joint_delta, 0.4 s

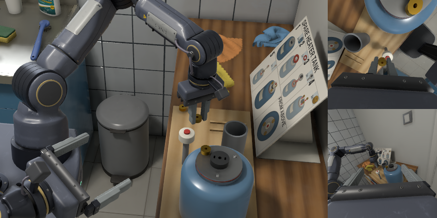R joints 5 -34 -12 143 67 56 81, 299 -137 1173, 63 77 -14, 74 -64 -21, 110. L joints 43 45 69 98 119 -83 -19, 469 236 962, 0 1 -100, -86 -50 0, 24. Torso joints 504. Base. Camera 448 -664 1773, -6 75 -66, 100 10 2

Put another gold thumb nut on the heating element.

R500500500499500501501500 L322528476400525433631476 B500500500
